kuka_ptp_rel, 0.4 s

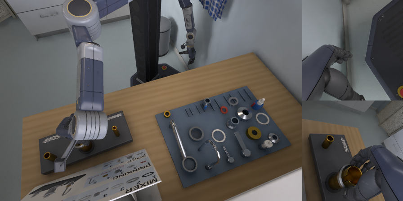R joints 81 85 -103 37 65 -97 120, 232 -746 926, 0 0 -100, -95 -30 0, 54, tips 15 14 125, 21 82 125, 4 83 125, -12 76 122, -28 79 109. L joints -13 -19 14 38 23 -12 -23, 82 239 436, -49 0 -87, -87 0 49, 96, tips 15 12 123, 21 -106 124, 4 -106 125, -13 -107 122, -28 -104 102. Torso joints 605. Base. Camera 543 -718 1505, -33 38 -86, 76 65 0

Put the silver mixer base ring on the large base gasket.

R: PTP_REL {A1 -1.99, A2 -3.81, A3 -2.39, A4 -4.11, A5 0.37, A6 4.29, A7 0.61}
R: GRIP(38.5)
L: PTP_REL {A1 -0.21, A2 0.09, A3 0.08, A4 -0.21, A5 0.19, A6 0.11, A7 -0.08}
